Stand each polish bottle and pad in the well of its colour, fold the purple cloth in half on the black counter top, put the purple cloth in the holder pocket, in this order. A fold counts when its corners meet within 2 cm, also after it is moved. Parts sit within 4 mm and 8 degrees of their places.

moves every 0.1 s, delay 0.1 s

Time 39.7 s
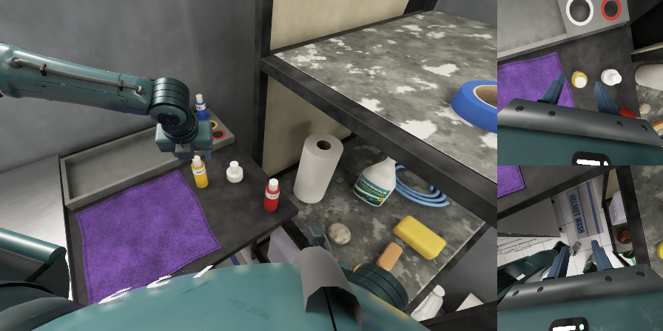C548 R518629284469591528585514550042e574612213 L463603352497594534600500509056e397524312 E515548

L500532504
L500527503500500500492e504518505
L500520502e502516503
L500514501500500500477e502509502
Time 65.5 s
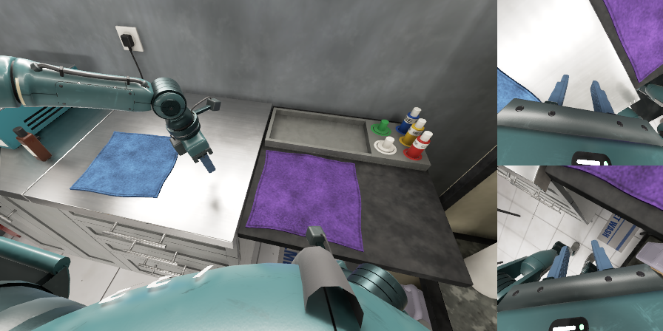C548 R519628285472591530586509551042e574612215 L470610354521597512551500414042e397531313 E515548

R511487512508500484500 L509501499501505500500
R513486514508499483500 L510501498502506499500
R516486517507497484500 L513501497502507499500
R521487523507493486500 L517502497502509500500
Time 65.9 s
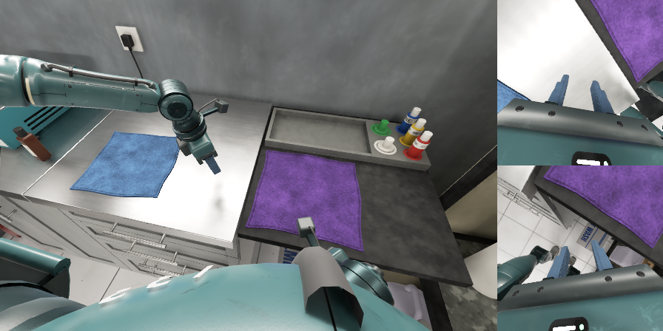C548 R523623289492591540585486551042e573613225 L474611354522597513545502411042e399531315 E515548

R527487529506490488500 L521503497503512500500
R531489533504487492500 L525503497503514499500
R532493534501484497500 L525502496503514498500
R531496533497483501500 L524502496503514498500e515501508
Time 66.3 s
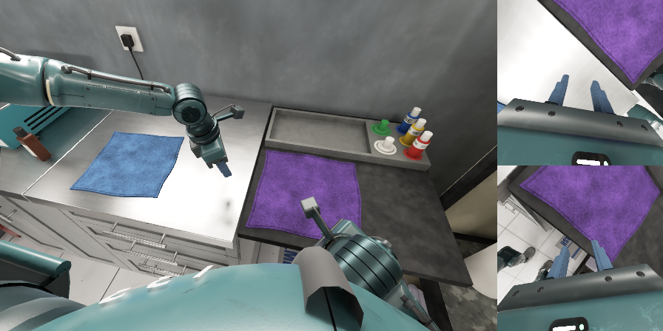C548 R535617303503587549571463560042e582609235 L483612352525596513527506404042e405532318 E515548

R529497531495483503500 L523502497503513498500e516500508
R528498530495483504500 L522502497503513498500e515501507
R528498530495483504500 L522503496503513498500
R528497530495484503500 L522503496503513498500
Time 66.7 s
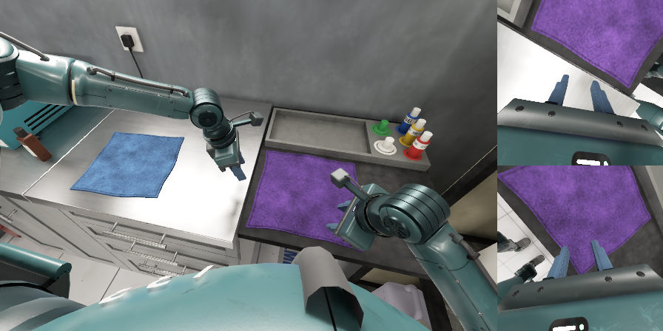C548 R548616317488590543554470579042e594602241 L494613351530595511507509401042e411533322 E515548

R528497530495484503500 L522502497503512498500
R527499529494484502500 L520502497502512498500
R525499526494485501500 L519502497502511498500
R519499519496489501500 L515502497502508499500
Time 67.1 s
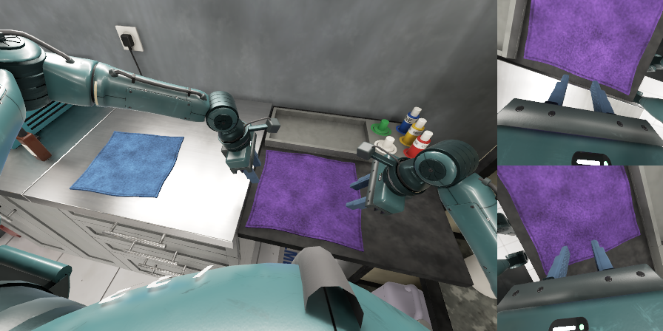C548 R560614331475592530534479592042e601593250 L503614349534594509488514402042e417535324 E515548

R512499512498493501500 L509501498501506499500
R506499506499496500500 L504500499
R502500503 L502500500
hold
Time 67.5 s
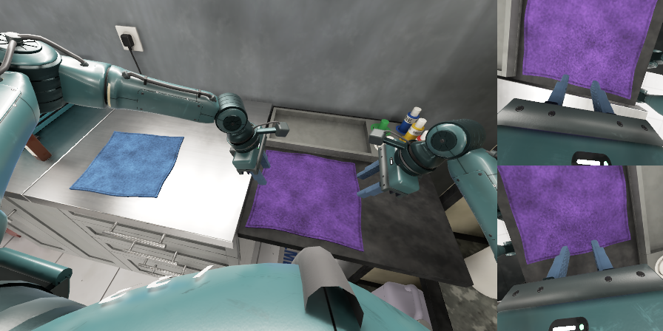C548 R566614337470593522522484596042e602589257 L508614348536593507479515404042e420536325 E515548

R500500500500500500500
R500500500
hold
hold
Re490508500
